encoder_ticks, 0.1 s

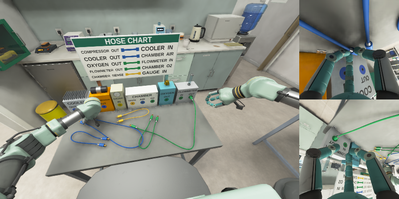R joints 68 84 -75 106 107 -55 -74, 497 -434 1026, 51 29 -81, -34 93 12, 18, tips 0 -34 146, 8 4 147, -7 4 147. L joints 55 35 -69 83 61 -109 54, 613 337 871, 37 47 -80, -87 48 -12, 5, tips 0 21 145, 5 -3 147, -5 -2 147. Torso joints 446. Base. Camera 107 -14 1484, 70 -11 -70, -15 -99 0
2817,3007,1194,3255,3263,1419,1204,18,0,-34,146,8,4,147,-7,4,147,2672,2444,1259,2995,2739,806,2664,5,0,21,145,5,-3,147,-5,-2,147,446,0,0,2048

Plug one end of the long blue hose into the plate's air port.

2816,3007,1194,3255,3263,1419,1203,18,0,-35,147,7,4,146,-7,4,146,2682,2453,1264,3096,2787,728,2686,37,0,-6,129,-32,18,109,33,18,108,446,0,0,2048
